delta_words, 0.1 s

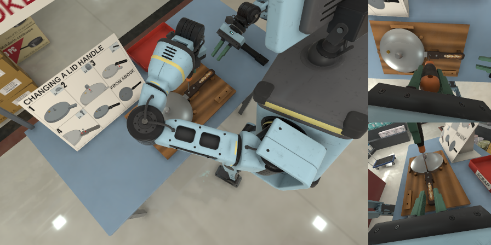R 135 825 615, -59 53 -60, -72 -1 70, 20. L 15 756 489, 0 100 -1, 82 0 57, 33. Base. Camera 952, 0 94 35, 100 0 0

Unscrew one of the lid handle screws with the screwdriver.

R right 0 L right 1 cw 29 close 32 B500500500
